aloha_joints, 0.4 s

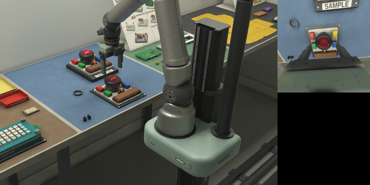R joints 84 10 -10 121 2 49 -5, 21 -399 115, 0 0 -100, -100 0 0, 86. Torso joints 446. Base. Camera 1028 763 883, -62 -61 -50, -71 70 3
[1.460, 0.171, -0.175, 2.111, 0.040, 0.860, -0.088, 0.78, 0.446, 0.000, 0.000, 0.000]

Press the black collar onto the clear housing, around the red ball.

[1.443, 0.112, -0.188, 1.982, 0.025, 1.049, -0.073, 0.78, 0.445, 0.000, 0.000, 0.000]
